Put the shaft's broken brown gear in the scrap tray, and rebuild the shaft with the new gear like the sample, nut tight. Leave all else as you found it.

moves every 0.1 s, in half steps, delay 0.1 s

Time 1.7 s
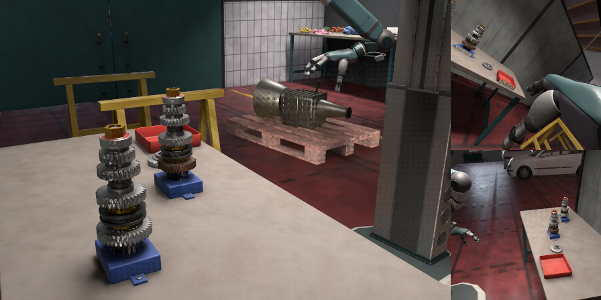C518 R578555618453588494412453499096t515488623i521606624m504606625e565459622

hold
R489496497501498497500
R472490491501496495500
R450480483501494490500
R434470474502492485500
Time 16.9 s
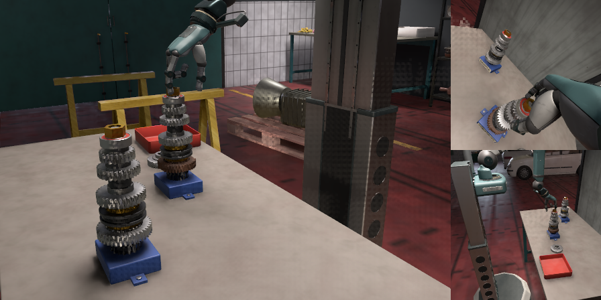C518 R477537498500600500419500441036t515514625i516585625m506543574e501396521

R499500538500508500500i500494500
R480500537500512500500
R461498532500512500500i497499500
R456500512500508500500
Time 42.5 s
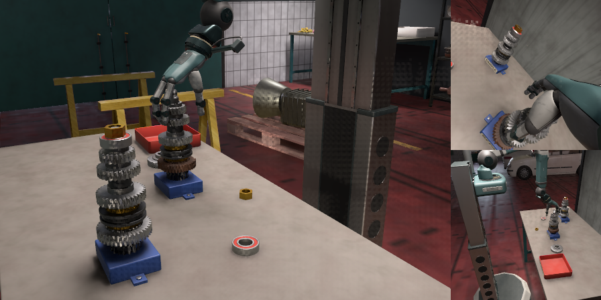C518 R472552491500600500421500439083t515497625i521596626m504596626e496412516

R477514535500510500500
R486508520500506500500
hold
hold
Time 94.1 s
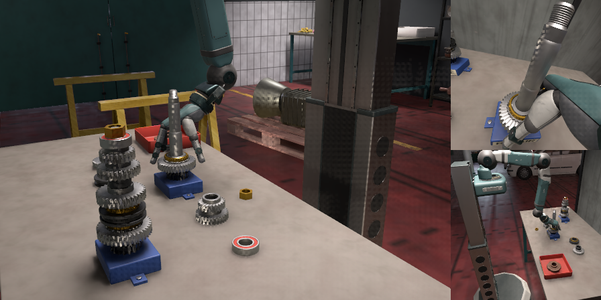C518 R467580501501591458400500498071t515488623i515603625m506544575e486446522

R492484565500516500500t500504501i500497501
R476478558500516500500
R459472545500514500500t500505501
R458474527500510500500t500510502i500493502m500500499
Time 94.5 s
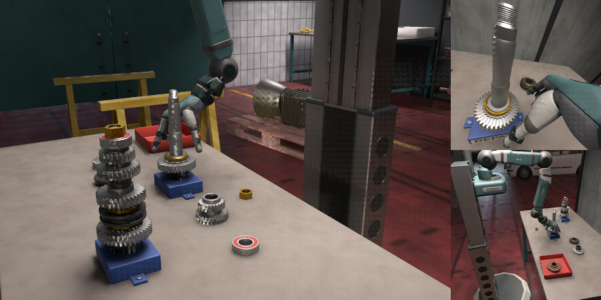C518 R464576513496591458400500510066t515491624i515600625m506544575e482442531

R462480514500506500500t500502501i500501500
R456480505500504500500t500499500i500501500
R447480501500504500500
R429486502500506500500
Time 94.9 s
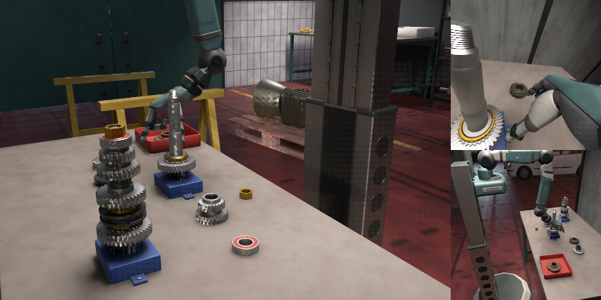C518 R454571515494591459401500515062t515494625i515599626m506544574e480437534

R414494504500508500500
R419504504500506500500
R433512505500504500500
R449514505500504500500
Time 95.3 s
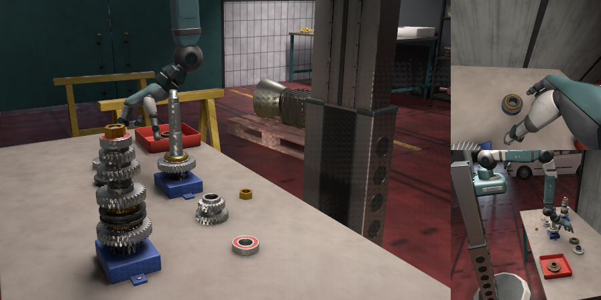C518 R437571516492591459402500520063t515493625i515600626m506544574e479438538

R463516504
R460526503500502500500
R458536504500502500500
R470540504
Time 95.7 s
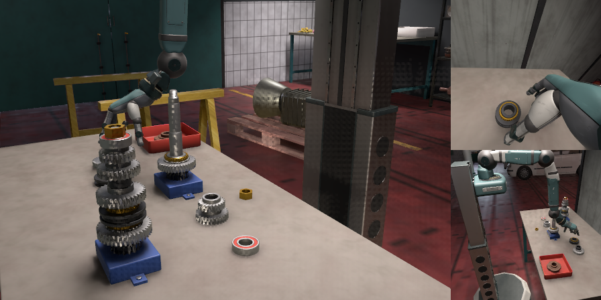C518 R428576516491591459402501522063t515493625i515600626m506544574e479445540

R486536504
R495520503
hold
R498500501498500501500
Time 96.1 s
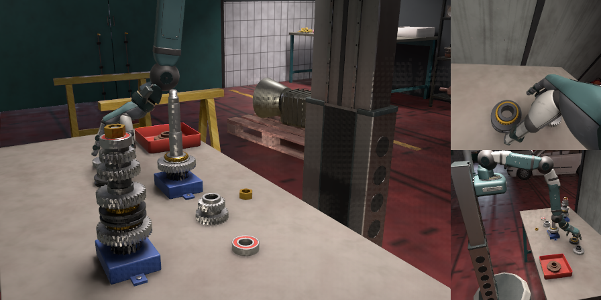C518 R424582516491591460403500522063t515493625i515600626m506544574e479450540

R500500500
R501500502500500500500
hold
hold
hold
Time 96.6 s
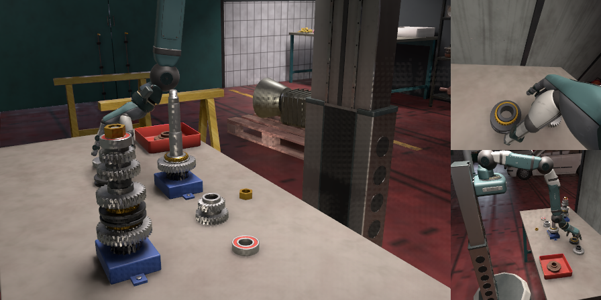C518 R424582517491591460403500523063t515493625i515600626m506544574e479450541

R498516485500498500500
R496534470500494500500
R495542468500494500500
R495540475500496500500
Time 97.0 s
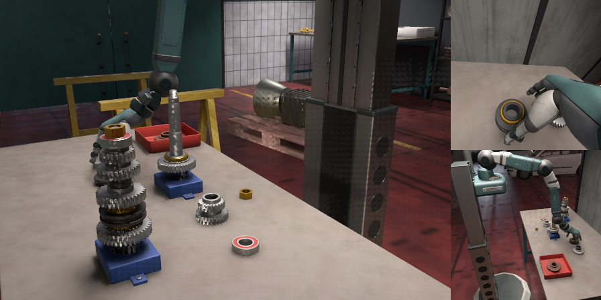C518 R424588512492591459402500519063t515493625i515600626m506544574e481457538

R497536483
R499532491
R500520496
hold
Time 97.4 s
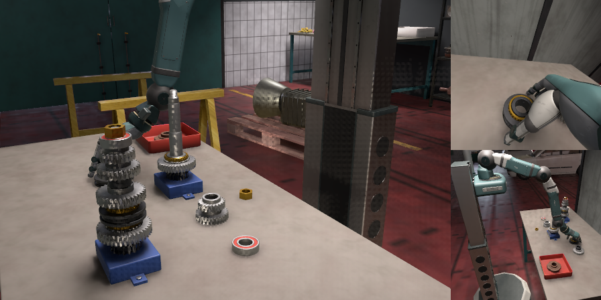C518 R423595509493591459402500518063t515493625i515600626m506544574e483465538

hold
Rt500505500i500496500
R500500500500500500500t500511500i500490500
Rt500511500i500490500
Rt500510499i500491499
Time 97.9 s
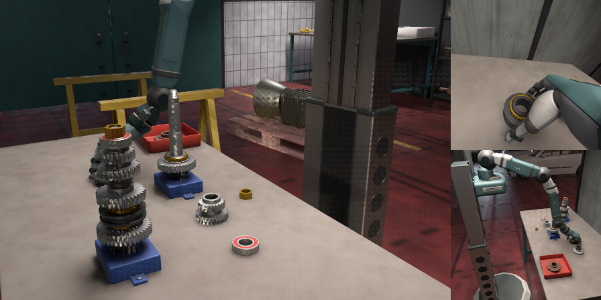C518 R423595509493591459402500518052t515501625i515592626m506544574e483465538

Rt500510500i500503500
Rt500512500i500487500m500500499
Rt501527498i502470498m500500497
Rt503537494i504455493
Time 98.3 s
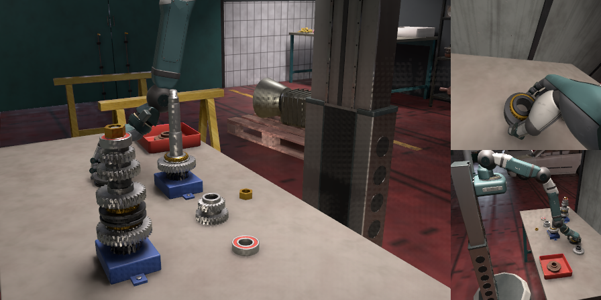C518 R423595509493591459402500518046t515507625i515592625m506544573e483465538

Rt503538493m500500497
Rt503541492i503456491m500500497
Ri502457491m500500497
Rm500500497
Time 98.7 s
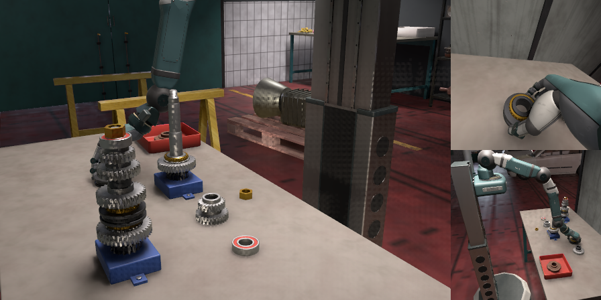C518 R423595509493591459402500518046t515506625i515589626m506544569e483465538

hold
R501496502t503542491m500500497
R500486500
R500470500
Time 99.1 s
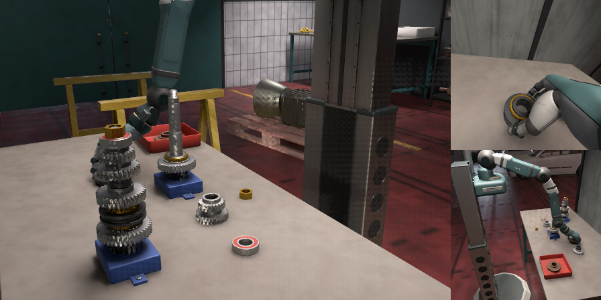C518 R424595509493591459402500518045t516506625i513589625m506544566e483464538

R500454500t502542491m500500497
R503438501
R508418498500498500500
R516404495
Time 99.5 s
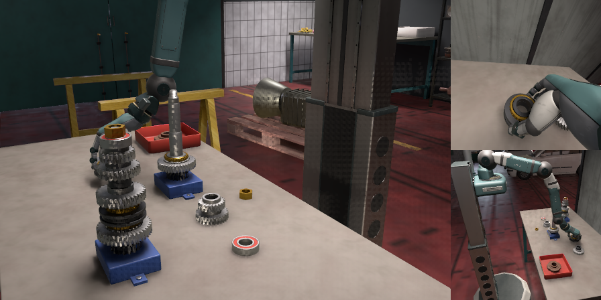C518 R424584509493591459402500518045t515506625i513589625m506544563e480450537

R524398493500496500500
R529396490500496500500
R532396488500496500500
R535398489500496500500
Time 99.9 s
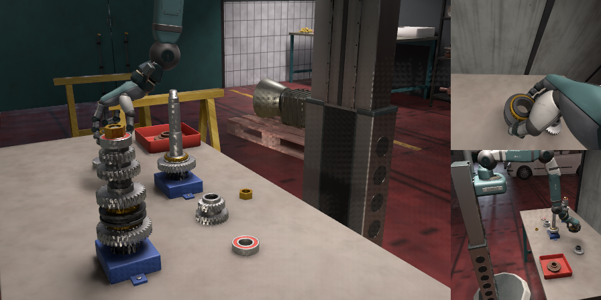C518 R429562508493591459401500516045t515506625i513589625m506544563e481427535

R538400489500496500500
R538400486500494500500
R542402484499494498500
R548406483499494498500t502542491m500501500
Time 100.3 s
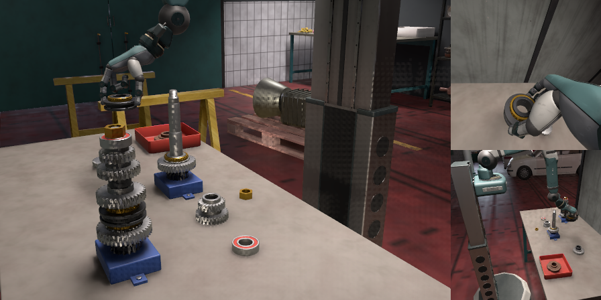C518 R437541506494591459401499512045t515506625i513589625m506544563e488406534

R560420483500492500500
R568434481500490500500
R565458480500490500500
R556482481501490497500
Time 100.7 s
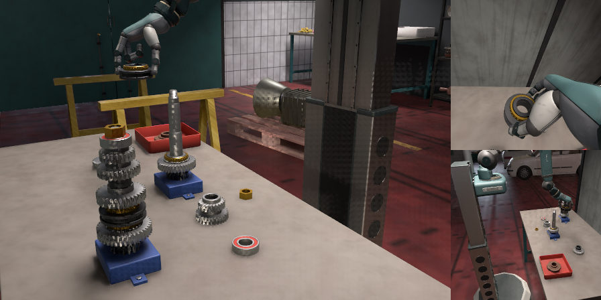C518 R450525503496591458400499507046t514506625i513589625m506545563e497392533

R548498483501492497500
R545504485500492500500
R548510488500492500500
R547514486500492500500
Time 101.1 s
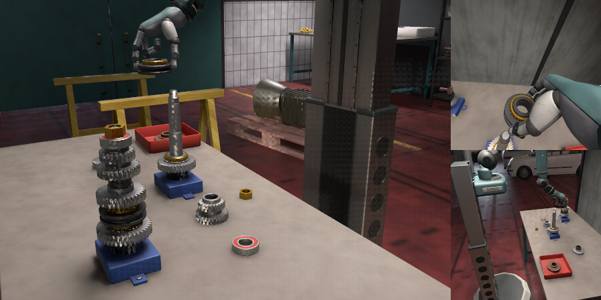C518 R460525500500591459400500500046t514506625i513589625m506545563e499392530

R536522490500494500500
R524526493500496500500t502542491
R511516496
hold
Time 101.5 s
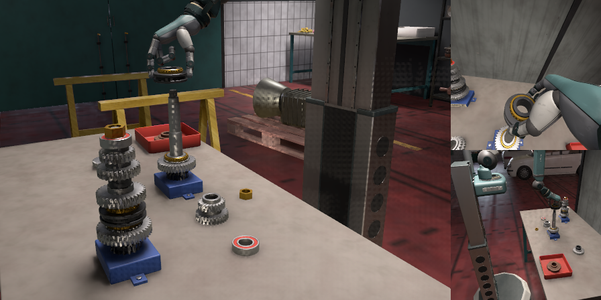C518 R467530498502591459400500496046t514506625i513589625m506545563e498396526

hold
hold
hold
R500512500
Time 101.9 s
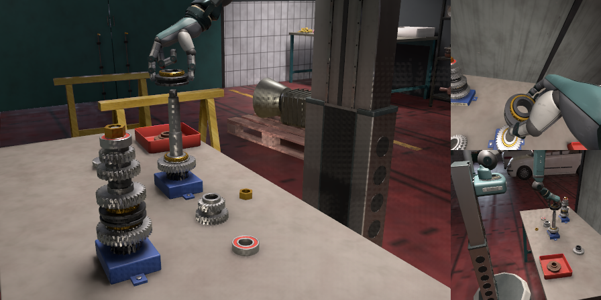C518 R467530498502591458400500496046t513506625i513589625m506545563e498396526

R502528499500500500500
R502544499
R500554500
R501560502
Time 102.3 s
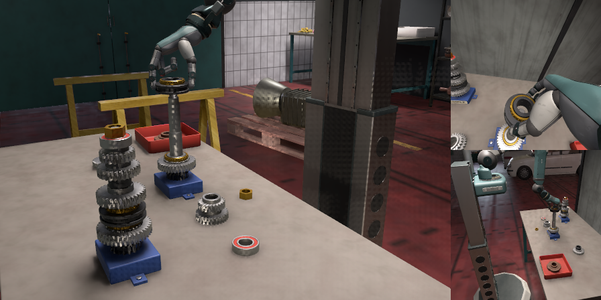C518 R467538498502591458400500496046t513506625i513589625m506545563e494405523

R501562502
R501564502
R501566502
R501566502
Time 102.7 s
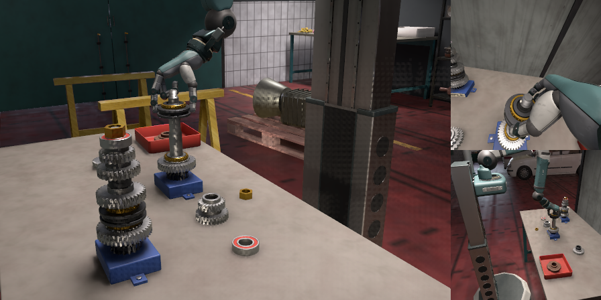C518 R468552498502591458400500496046t513506625i514589625m506545563e490420520

R499562503
R498548501
R498536501
R498530501
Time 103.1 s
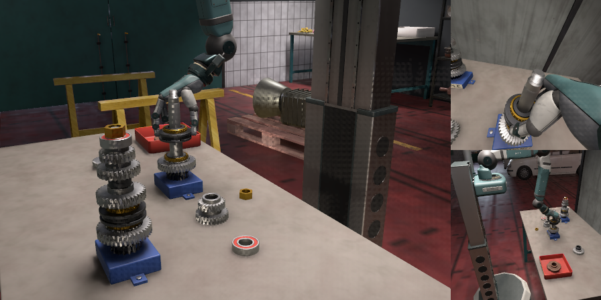C518 R468565498502591458400500496046t513506624i514589625m506545563e488431520

R501534502
R500546500t504543492i504459492
R500548500
R500548500
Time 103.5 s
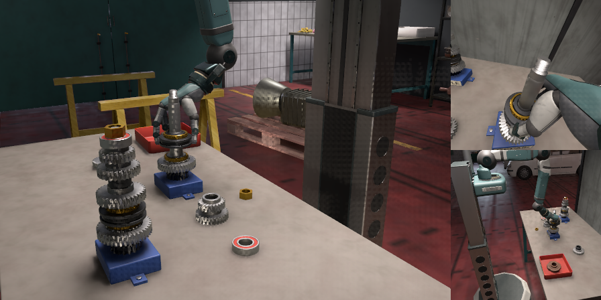C518 R467570498501591458400499496046t515505624i515588625m506545562e487437519

R500544500
R500532500
R502522499
hold
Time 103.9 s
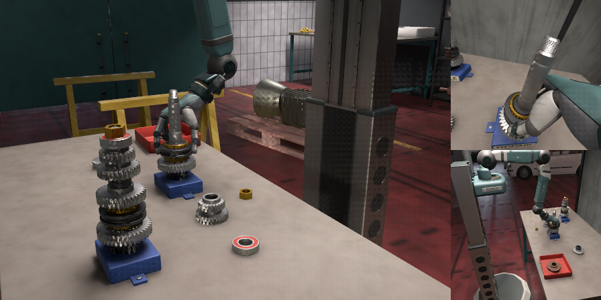C518 R467574498501591458400499496046t517505624i514588625m506545562e487441519

hold
hold
R499508498
R499504498t501533496i503468496
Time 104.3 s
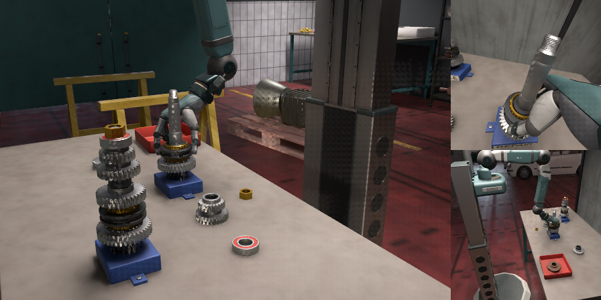C518 R467575498501591458400499496046t517505624i514588625m506545563e487441519

R502502499t500511500i501489500
R500502500t500499500i500501500
Rt500497500i500503500
Rt500496500i500505500
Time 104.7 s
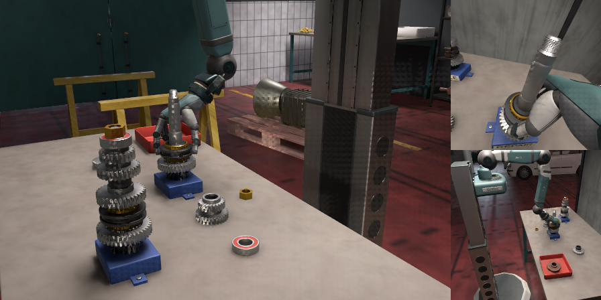C518 R467575498502591458400500496050t516502624i514590625m506545563e487441519

Rt500488499i501513499m500498504
Rt499490500i501510500m500499505
Rt499494500i501505500m500499510
Rt499500500
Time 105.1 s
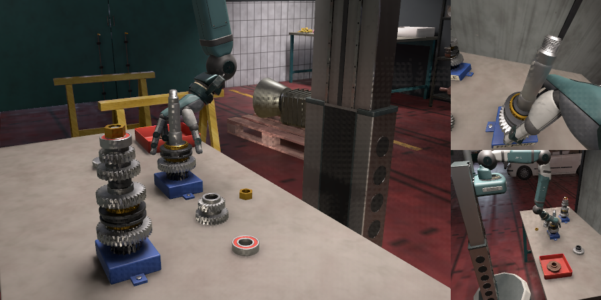C518 R467575498502591458400500496066t516491624i515602625m506544568e487440519

R501500502m500500507
R501498518500504500500m499501508
R499496538500510500500m499501508
R495492559499514498500m500501503
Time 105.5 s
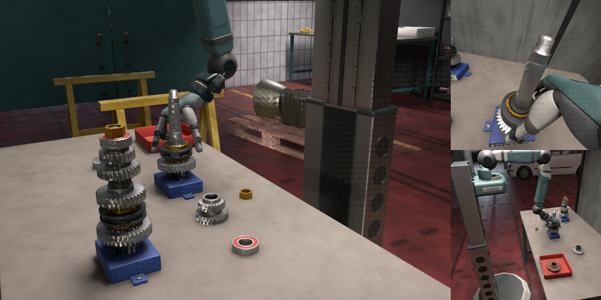C518 R467574502500591458400500499064t515493624i515600625m506544578e486440522

R490488569500518500500t499498500i500502500m500500498
R475492568500520500500t500498500m500500496
R456498563500520500500t500499500
R436502561500520500500
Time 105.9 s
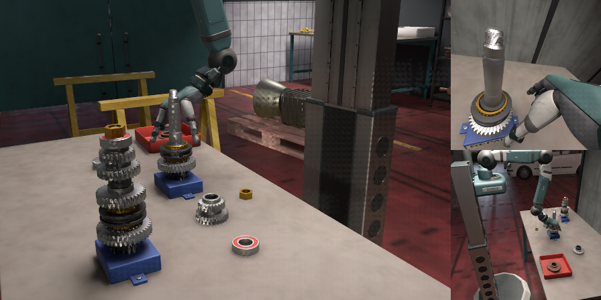C518 R462572516494591458401500514066t515491624i515601625m506544575e481439533

R426504563500520500500
R416504562500520500500
R413506561500518500500
R412508559501516502500
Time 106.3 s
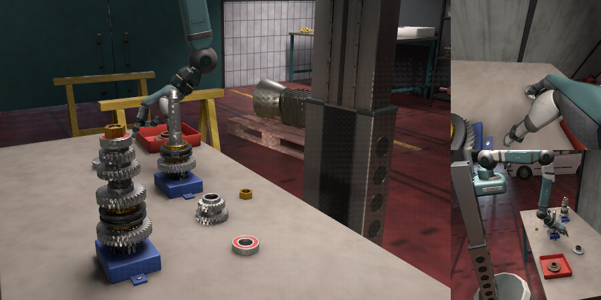C518 R444573529488591460404500528066t515491624i515600625m506544575e477439545

R412508559501516502500
R419510555500514500500
R427512550500512500500
R438516544500510500500
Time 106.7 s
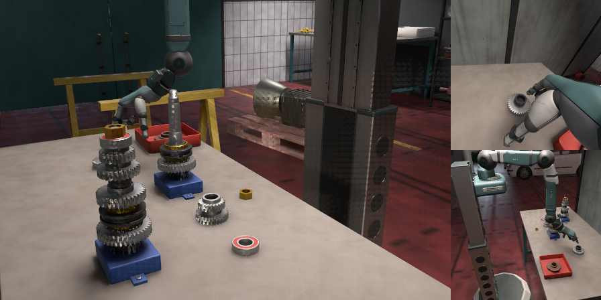C518 R426576540484591461408500538066t515491624i515600625m506544575e476442554

R448522538500508500500
R462528527500506500500
R478528518
R490518511
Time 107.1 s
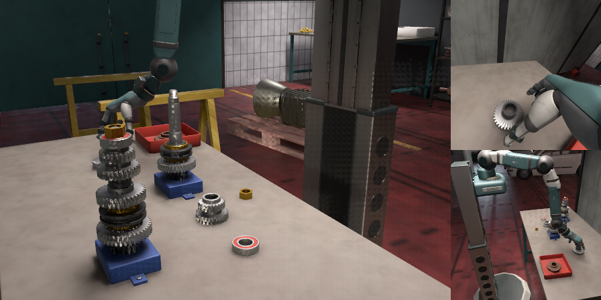C518 R417581546483591462409501542066t515491624i515600625m506544575e476450558

R496506505501500502500
R499500503
hold
hold
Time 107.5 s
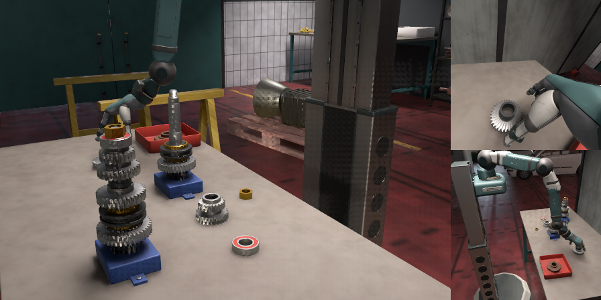C518 R417582546482591462409500542066t515491624i515600625m506544575e476451558

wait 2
Rt500499500i502503499m500500511
Rt500498499i504504499m499513533
Rt500497499i505505499m498543547
Ri504506498m499558537
Rm500547517
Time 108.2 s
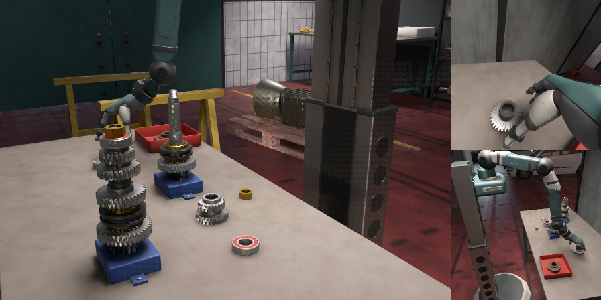C518 R417582546482591462409500542081t515489623i519602625m504568618e476451558

Rm500526502
Rm500510499
hold
Rm500502500
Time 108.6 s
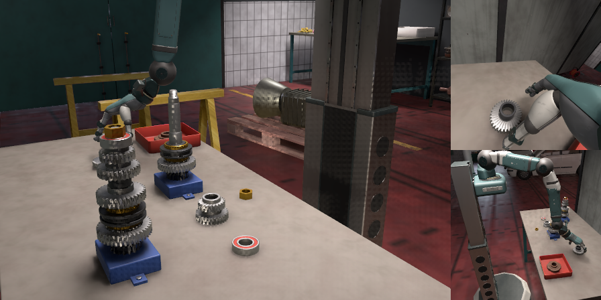C518 R417582546482591462409500542096t515488623i521602625m504605625e476451558

hold
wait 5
R497512490500498500500t500504501i501502499m500499500
R490524480500496500500t500510503i500498501m500497501
R490532476500496500500t500503501i500501500m500496500
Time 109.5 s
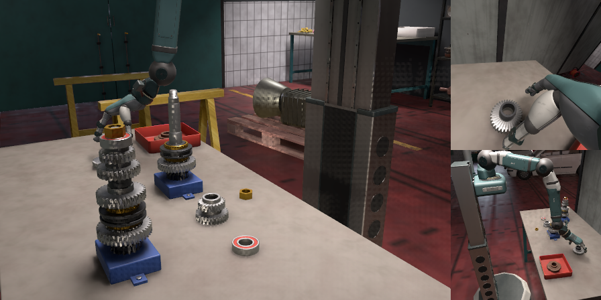C518 R416584545483591462409500542096t515490624i521601626m504606625e476454557

R490536476500496500500
R493534481500496500500t500497499
R495530487
R495526491
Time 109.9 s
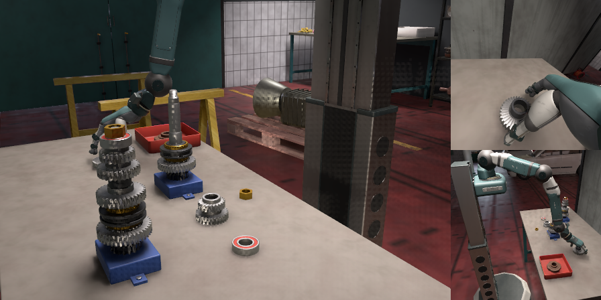C518 R414591540484591462408500539095t515492624i521602626m504602625e478462555

R499524494
hold
R500504500500500500500
hold
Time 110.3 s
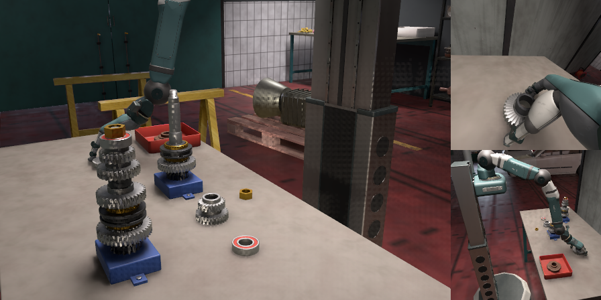C518 R414595539484591461408500539095t515491624i521602626m505602625e479466555

Rt500513500i500491499m499488500
Ri500491499m499487500
Rt500512500i500491499m499487500
Rt500499500i501489500m499487501
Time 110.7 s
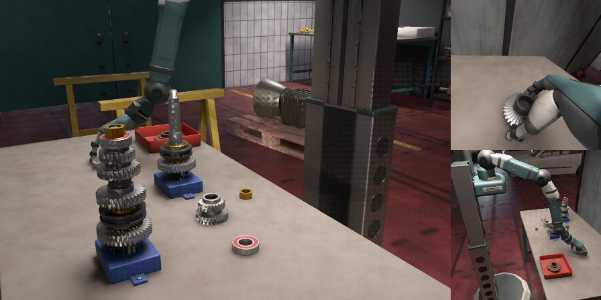C518 R414595539483591462408499538077t515501624i521593625m505594625e479466555

Rt500508501i500494501m499498501
Rt501526499i500485500m500495500
Rt503544494i499479499m500491499
Rt503546492i499474498m500488499
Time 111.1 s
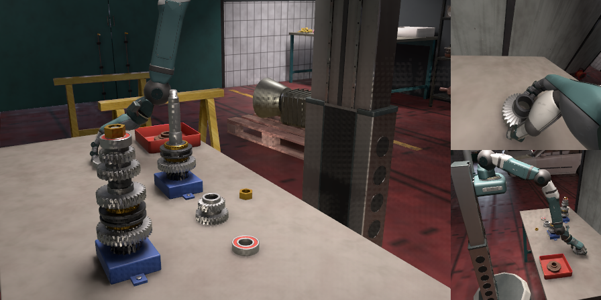C518 R414595539483591462408499538073t515503625i521590625m505591625e479466555

Ri499471497m500486498
hold
hold
R501490497
R501474497
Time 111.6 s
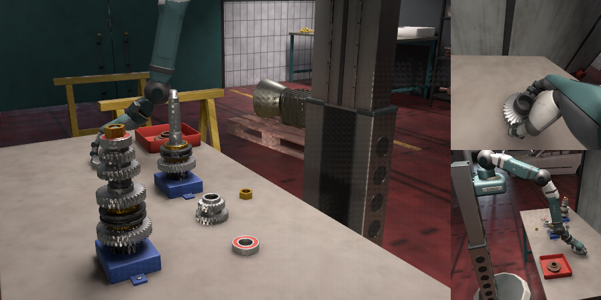C518 R414595539484591462408500538071t514505625i521591625m504591625e479465555

R498452497
R502434496
R514412492500498500500t506543492m500486499
R524400481500494500500
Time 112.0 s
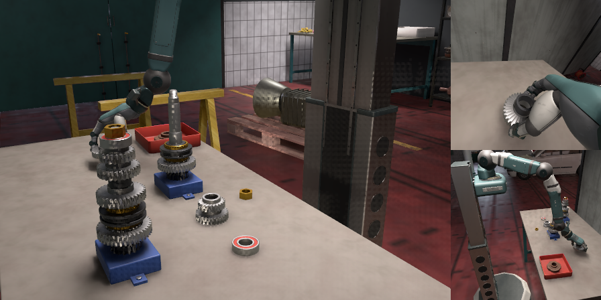C518 R415582538484591461408500538071t513505625i521591625m504591625e476451554

R534398471500492500500
R542404466500492500500
R548404462500492500500
R550408459500490500500
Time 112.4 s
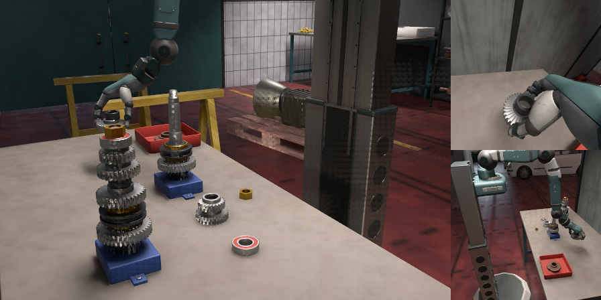C518 R424562532486591461405500533071t514504625i521591625m504591625e477429549

R552410458500490500500
R551412456500490500500
R552412455500488500500
R553414457499488498500
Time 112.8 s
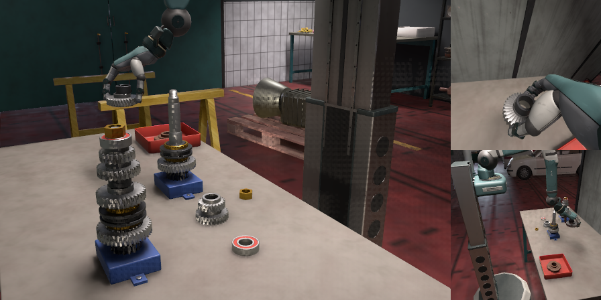C518 R435544523489591460403499525071t514504625i521591625m504591625e483410544

R556416453499488498500
R561422450500486500500
R568434446500484500500
R572448441500482500500
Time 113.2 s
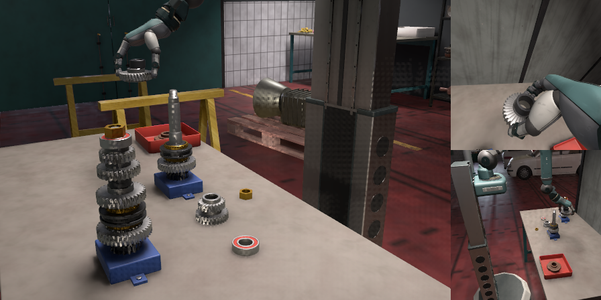C518 R448528514494591459401500515071t515504625i521591625m504591625e493394539

R574472437500480500500
R574492440500480500500
R561506450499484498500
R546512461499488498500
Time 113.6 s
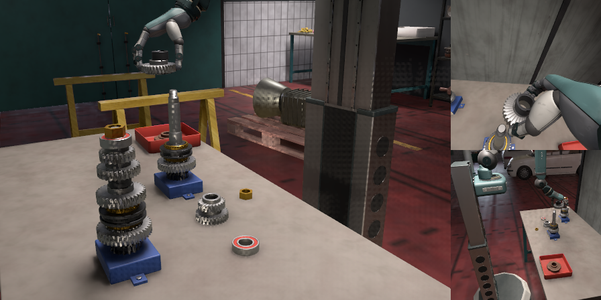C518 R462526502500591459400500501071t515504625i521591625m504591625e498392530

R531520474500490500500
R520524483498494501500
R511514491
hold
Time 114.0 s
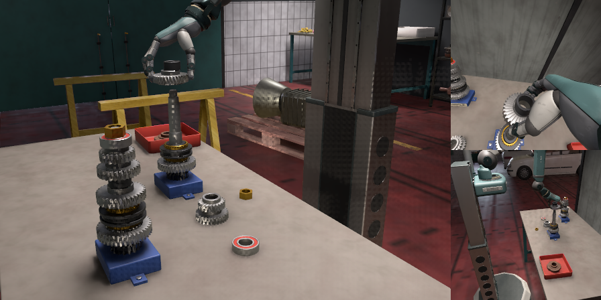C518 R467531498501591458400500496071t515504625i521591625m504591625e498396526

Rt506543491i499470497m501486498
hold
hold
R500510500
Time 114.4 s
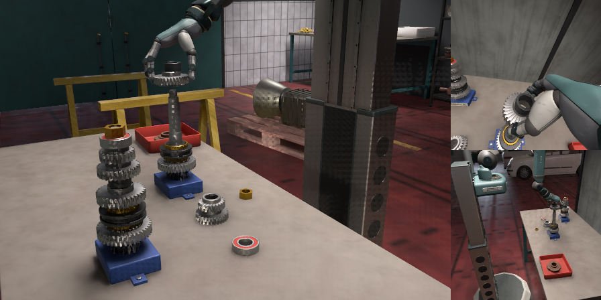C518 R467531498501591458400500496071t516505625i521591625m504591625e498396526

R498528501
R498546501
R498558501
R501564502t503543492i499470497
